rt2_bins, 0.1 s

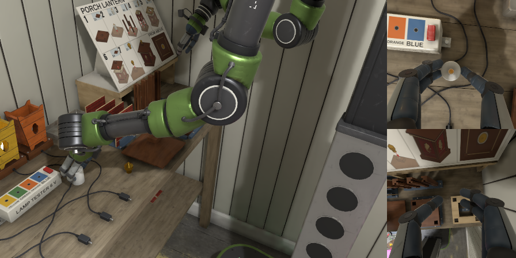R 584 -258 230, 42 6 -91, 14 -99 0, 32, tips 0 -25 145, 12 24 147, -12 24 147. L 528 317 43, 42 6 -91, 15 -99 0, 32, tips 0 25 146, 12 -24 147, -12 -25 147. Base. Camera -115 742 668, 44 -71 -55, -83 -56 6

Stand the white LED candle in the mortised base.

0 128 128 128 128 128 128 190 128 128 128 128 128 128 128 128 128 128 128 128 128 128 128 227 128 125 127 128 131 127 128 131 127 128 128 128
